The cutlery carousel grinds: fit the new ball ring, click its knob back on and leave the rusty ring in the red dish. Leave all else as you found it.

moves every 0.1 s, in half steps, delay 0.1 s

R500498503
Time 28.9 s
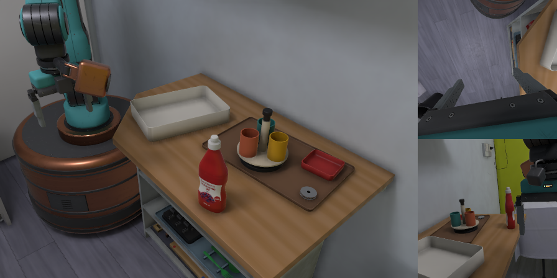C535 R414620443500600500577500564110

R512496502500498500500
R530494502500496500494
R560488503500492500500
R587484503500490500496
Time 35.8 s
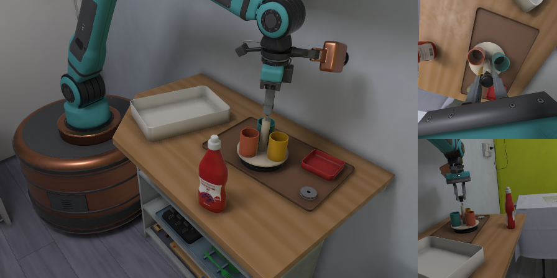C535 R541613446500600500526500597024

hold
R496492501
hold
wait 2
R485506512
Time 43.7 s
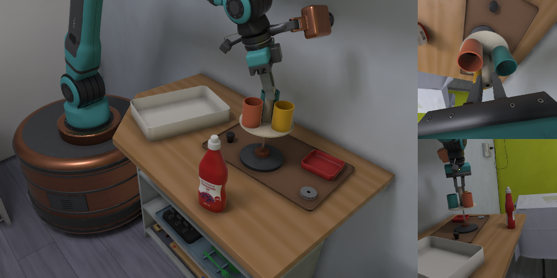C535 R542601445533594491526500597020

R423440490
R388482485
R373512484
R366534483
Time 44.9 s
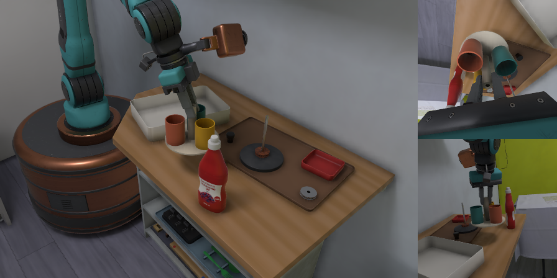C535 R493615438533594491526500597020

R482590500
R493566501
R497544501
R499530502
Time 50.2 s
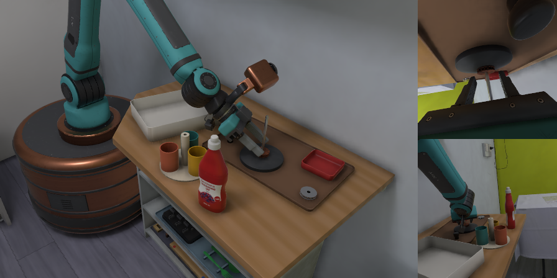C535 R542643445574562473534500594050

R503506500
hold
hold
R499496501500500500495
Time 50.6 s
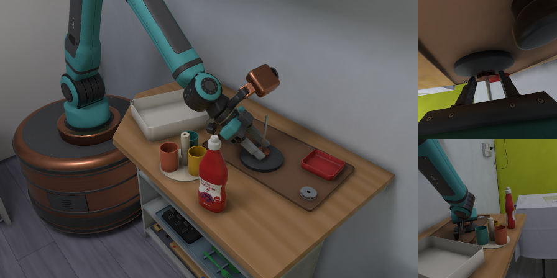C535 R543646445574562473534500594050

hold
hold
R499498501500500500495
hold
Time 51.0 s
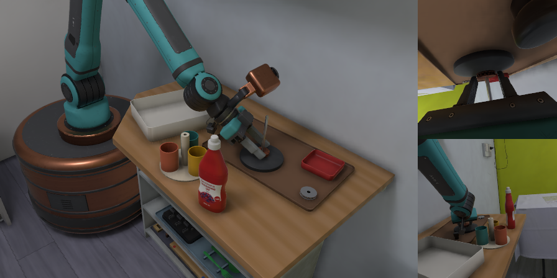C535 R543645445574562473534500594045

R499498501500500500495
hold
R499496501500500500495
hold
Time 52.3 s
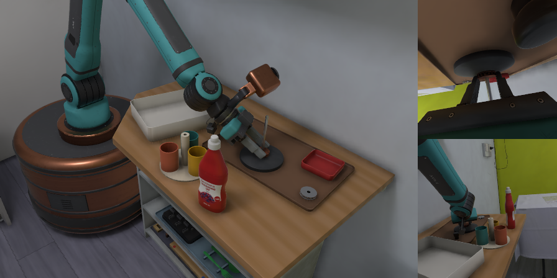C535 R543645445574562473534500594036

R499422501
R499400501
R497382500
R497374500
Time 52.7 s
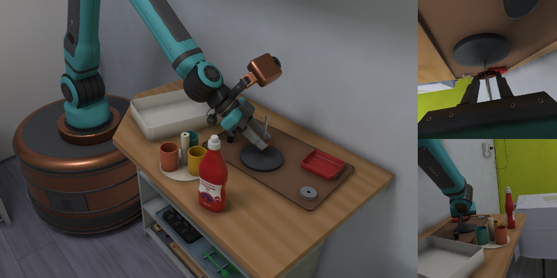C535 R543636445574562473534500594036

R497368500499500499500
R503374500499498499500
R520400496499490499500
R541436494500480500500
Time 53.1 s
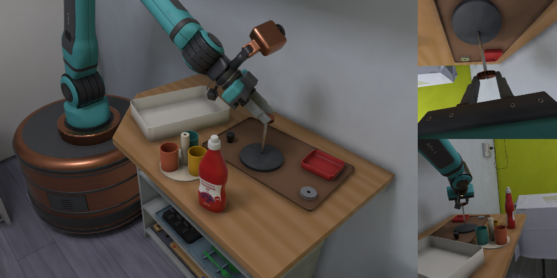C535 R543616445574562473534500594036

R559476490500470500500
R569502490501462499500
R580522487500456497500
R588534485500454497500
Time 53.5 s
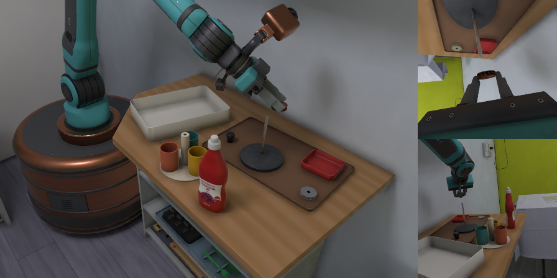C535 R551609444577562483521501598036

R596544483499454498500
R599552482500454500500
R594556485500454500500
R586562486502456499500
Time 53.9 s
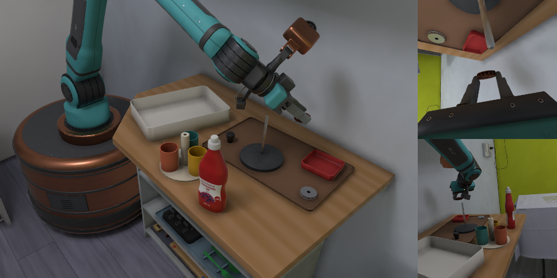C535 R567616441579562504495501600036

R573570490502456499500
R560578492501458498500
R546584493500458498500
R532586497500462498500
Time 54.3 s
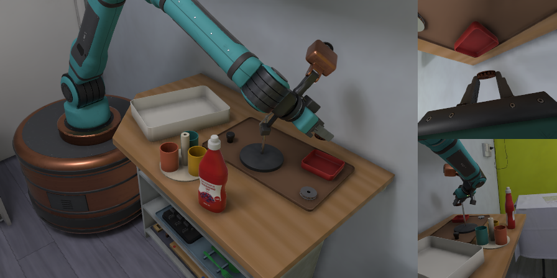C535 R580627439575562524470500595036

R516572500500470500500
R506554502502478500500
R500528502
hold
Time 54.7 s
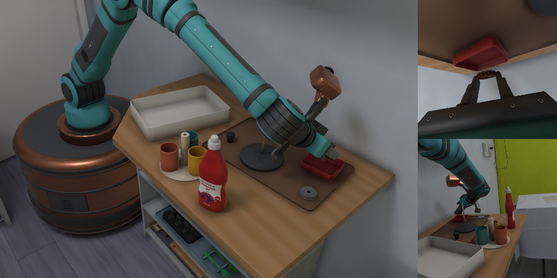C535 R584640438570561537452500588036

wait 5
R498496500
hold
hold
R498510500
R498524500
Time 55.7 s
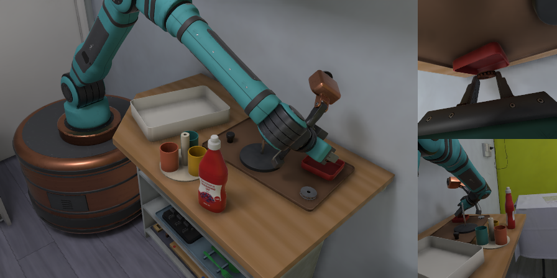C535 R584642438569561539450500587036

R498532500
R498530500
R498522500
R498516500
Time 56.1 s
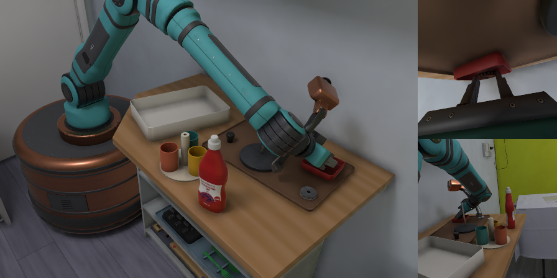C535 R584647438569561539450500587036

R498510500
hold
hold
R498498502500500500510
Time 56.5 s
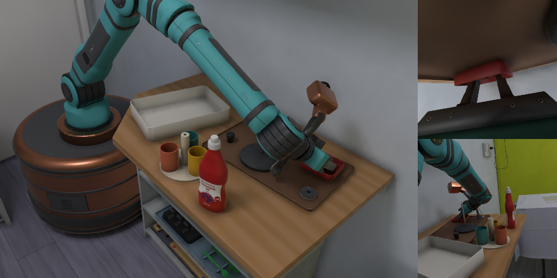C535 R584649438569561539450500587036

R498496502500500500505
hold
hold
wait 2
R498474500
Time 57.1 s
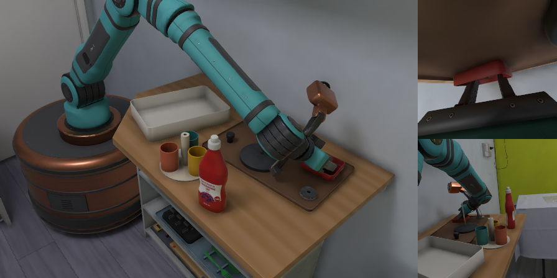C535 R584649438569561539450500587041

R498452500498502500500
R496420494498514500500
R491404488500528500500
R481400475500540500500
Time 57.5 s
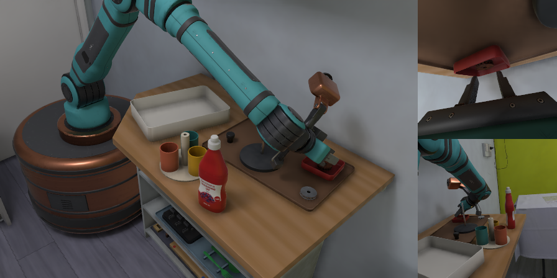C535 R584641438570562537453500588041

R468406462500546500506
R452422447500550500500
R436438434500550500506
R425460424500550500500
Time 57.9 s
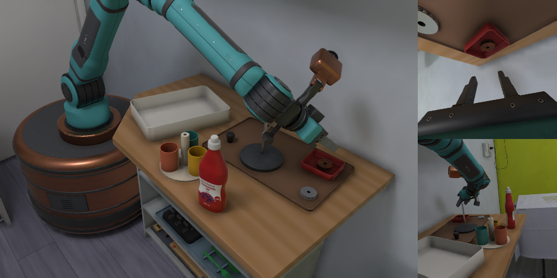C535 R579627431577562518478500597051

R419480419498548501503
R422506426498548501500
R432526434497548499500
R449552450499548498500
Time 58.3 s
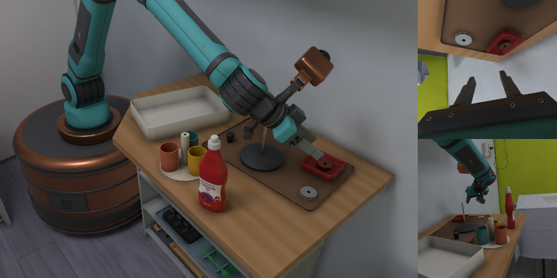C535 R566624419579562496505500600054

R463568462500546500500
R478568476500538500500
R487556487498530501500
R493534495
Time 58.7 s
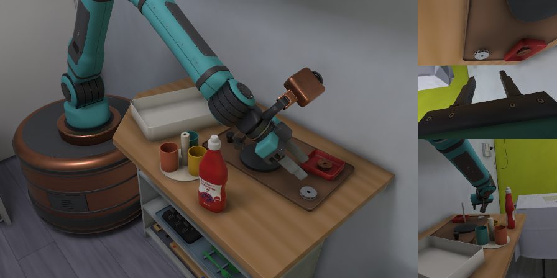C535 R561635412576561477529499596054

hold
hold
hold
hold
hold
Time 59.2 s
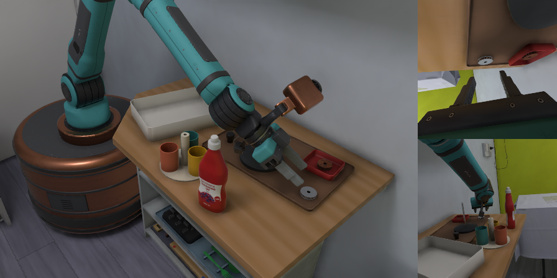C535 R560638412574561473534500594054

hold
R500498500
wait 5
R510508498
R521518495500500500497
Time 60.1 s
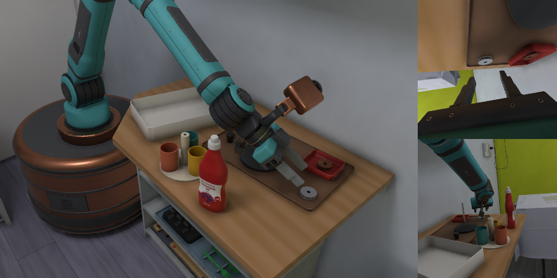C535 R560638412574561473534500594054

R527532492
R525536491
R521536492
R517534494
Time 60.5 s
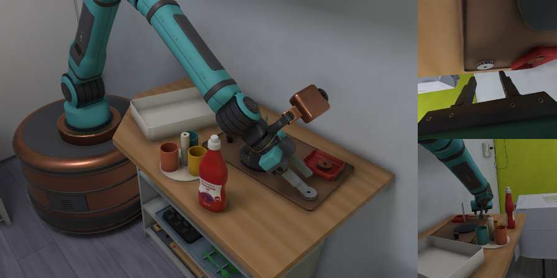C535 R564643410574562473534500594051

R514532497
R510526495
hold
R501506499
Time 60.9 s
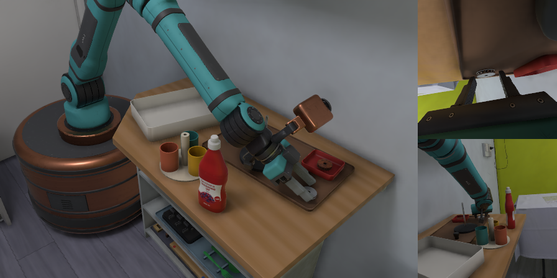C535 R567649409574562473534500594051

hold
hold
hold
R499496501500500500495
hold
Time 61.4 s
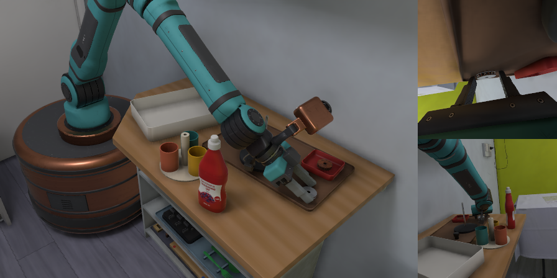C535 R567650409574562473534500594051

hold
R499496501500500500495
hold
R499498501500500500495
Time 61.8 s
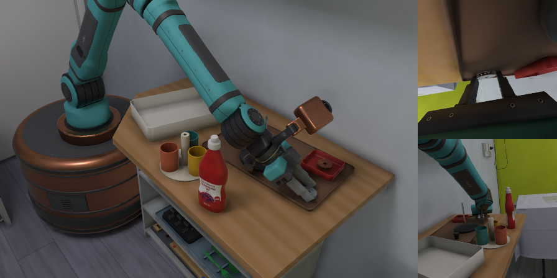C535 R567649409574562473534500594041

hold
R497498500500500500495
hold
R499498499500500500495
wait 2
R499498501
hold
R499494501
R499476501
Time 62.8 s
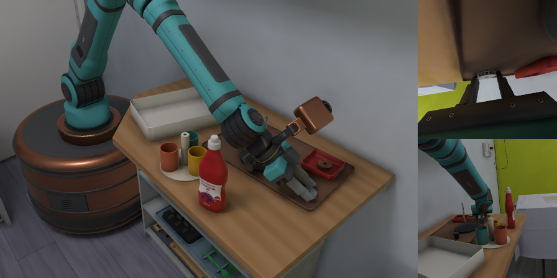C535 R567649409574562473534500594039

R497452503
R491420513
R480398528
R465388549
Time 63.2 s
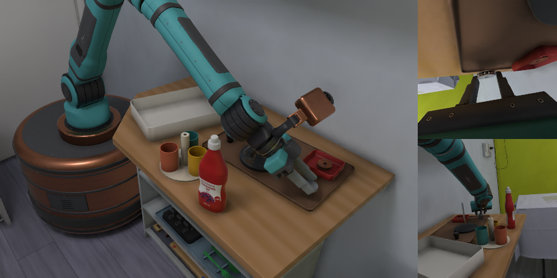C535 R566642410574562473534500594039

R453390568
R443402584
R438410593
R434420597
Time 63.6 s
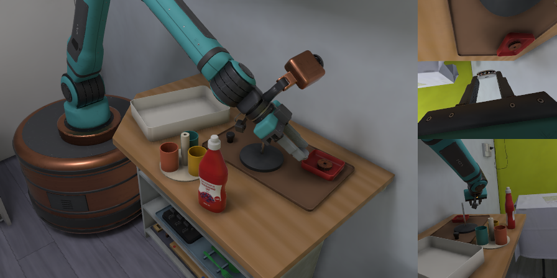C535 R559625421574562473534500594039

R431424600
R433434596
R438448590
R452476570
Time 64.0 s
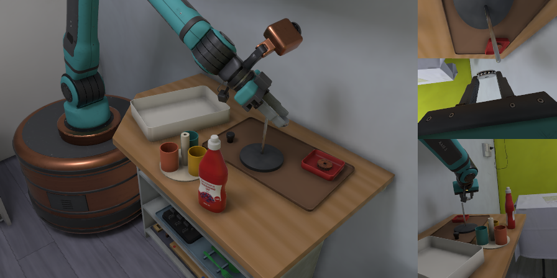C535 R548613437574561473534500594039

R466498548
R481508526
hold
hold
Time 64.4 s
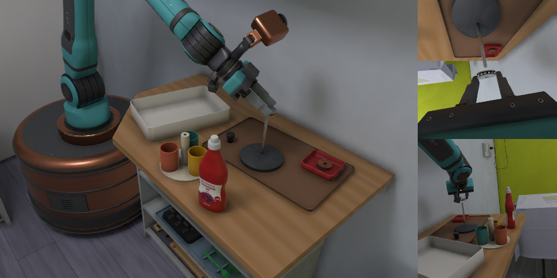C535 R543612445574562473534500594039

hold
R499498501
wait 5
R499498501
R497502500
R497508500
R497510500
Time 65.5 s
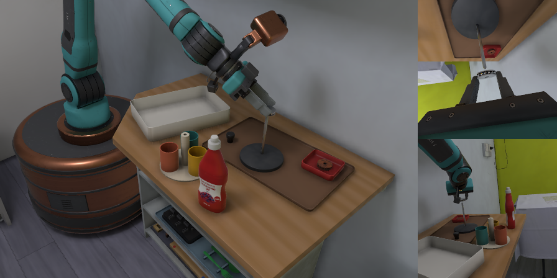C535 R543613445574562473534500594039

R499510501
R499510501
R499510501
R499510501
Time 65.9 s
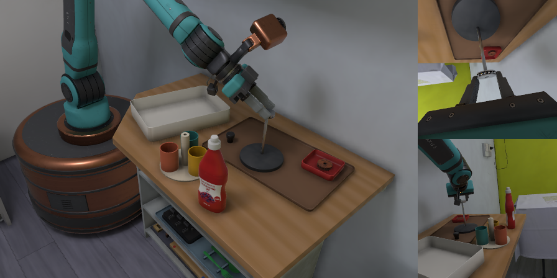C535 R543615445574562473534500594039

R497508500
hold
hold
hold
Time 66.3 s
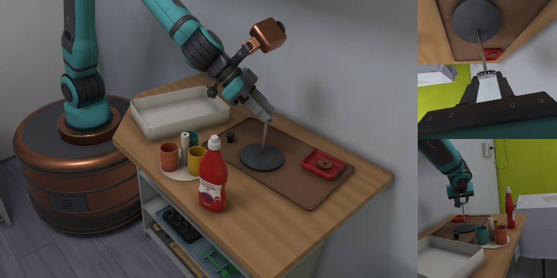C535 R543617445574562473534500594039

hold
R499518501
R499542501
R499574501
R499594501
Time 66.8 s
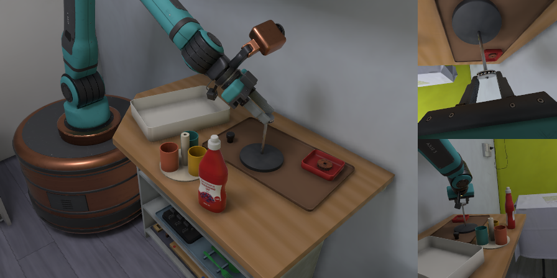C535 R543619445574562473534500594039

R499602501
R499600501
R499584501
R497562500
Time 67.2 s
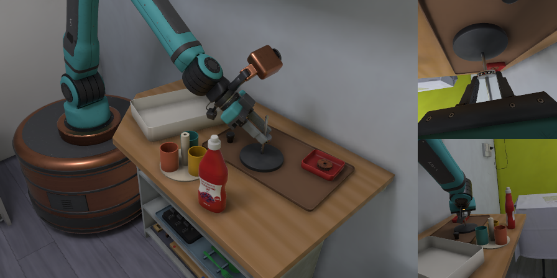C535 R543635445574562473534500594039

R497542500
R497528500
hold
hold
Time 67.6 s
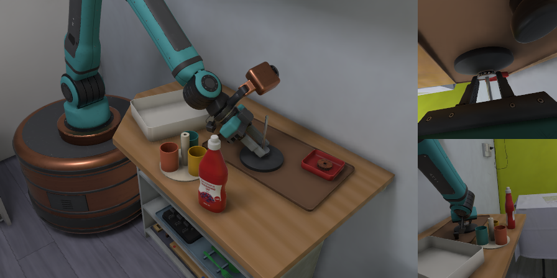C535 R543645445574562473534500594039

R499502501
hold
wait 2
R499500501500500500517
R499496501
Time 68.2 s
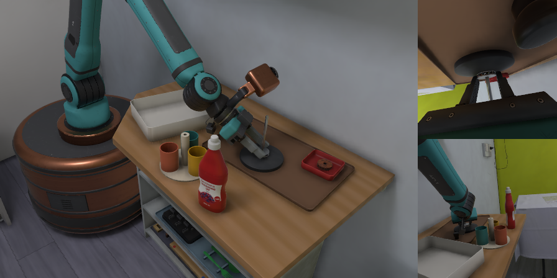C535 R543645445574561473534500594039

hold
hold
hold
hold
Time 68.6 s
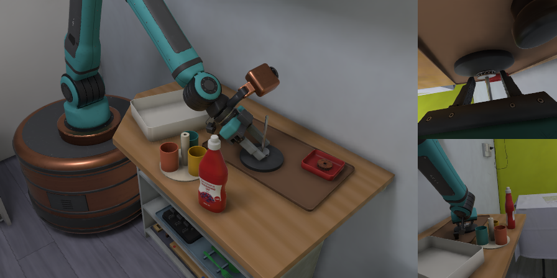C535 R543645445574562473534500594056

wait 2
R499474501
R497452500
R489430500502500504500
R479422499505498510500
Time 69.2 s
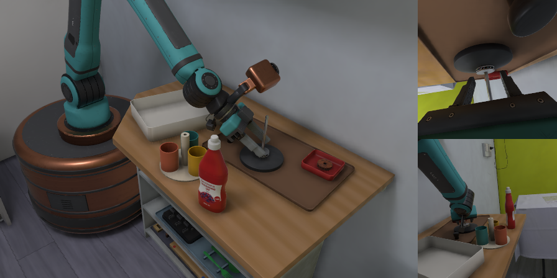C535 R543641445574562473534500594056

R466420498505498515500
R443430494506496522500
R420436489508496527500
R393450484510496534500
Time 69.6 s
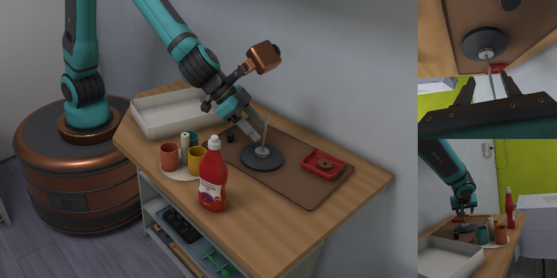C535 R537629445569569476532500595056

R372456482512496535500
R355464480511496536497
R348470480511494537500
R351478481511494537500
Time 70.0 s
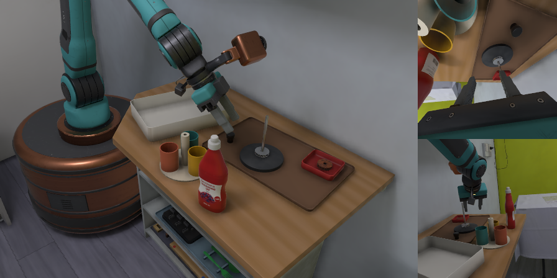C535 R516622441555582482530500595053

R360488483511494538500
R384504485510496534500
R417518489507496526500
R450522494504498516500
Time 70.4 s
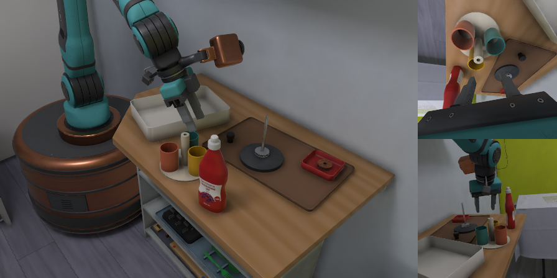C535 R495621438538592489527500596053

R478518500503498508500
R490506502
hold
hold
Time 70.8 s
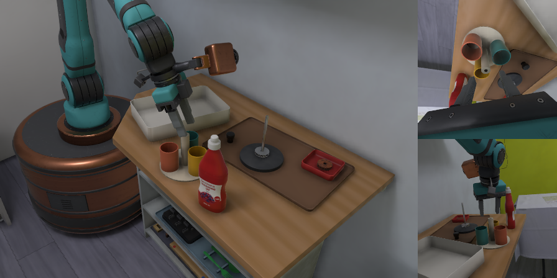C535 R490624438533594491526500597053

hold
R499514502500500500495
R500532500
R500546500
R500546500500500500495
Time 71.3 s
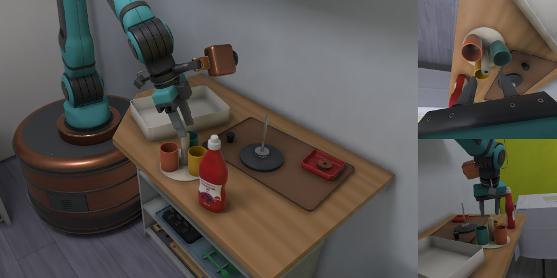C535 R490625438533594491526500597048

R499538502
R498530504500500500495
hold
R499506502500500500496
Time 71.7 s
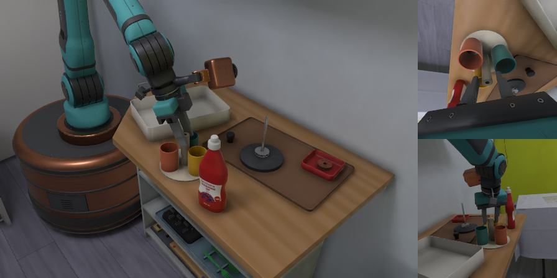C535 R490633438533594491526500597038

hold
R499498502500500500495
hold
R499498502500500500495
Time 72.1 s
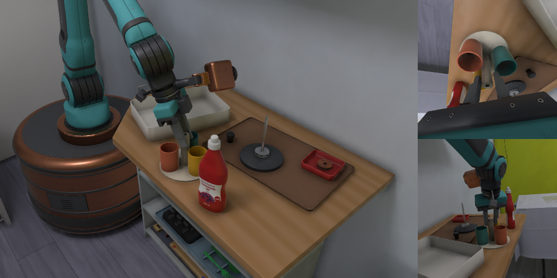C535 R490634438533594491526500597029

hold
R500498500500500500495
hold
R500496500500500500495
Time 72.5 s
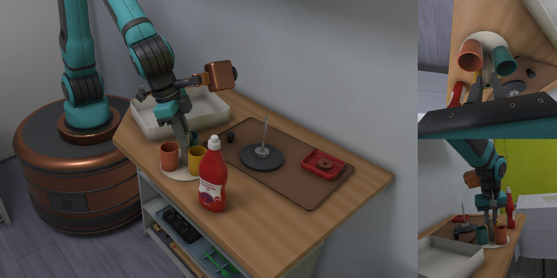C535 R490634438533594491526500597020

hold
hold
hold
R499474502
R499448502
